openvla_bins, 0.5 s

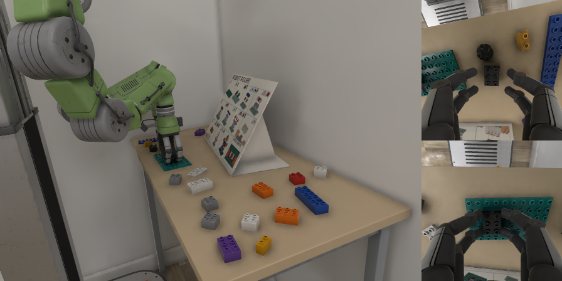R -135 58 954, 8 94 32, -42 -26 87, 24, tips 18 -19 145, 18 21 146, -18 20 146, -18 -20 145. L -187 -13 1117, 8 95 31, -20 -29 94, 50, tips 18 33 147, 18 -33 147, -18 -33 147, -18 33 147. Base. Camera 363, -8 -95 -31

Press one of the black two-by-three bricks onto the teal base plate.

128 127 128 128 128 128 20 128 116 137 128 144 143 128 143 142 128 113 142 128 134 129 128 126 127 87 128 124 128 128 132 128 128 132 128 128 124 128 128 128 128
